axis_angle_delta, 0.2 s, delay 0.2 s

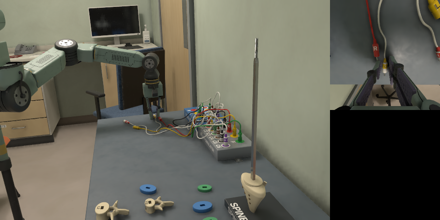R 745 262 780, 0 7 -100, -100 -1 0, 19. Base. Camera 608 -1082 1221, 13 94 -30, 99 -16 -6

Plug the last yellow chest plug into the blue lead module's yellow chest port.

position: 0.1 -0.4 -0.2
base: 0.0 0.0 0.0
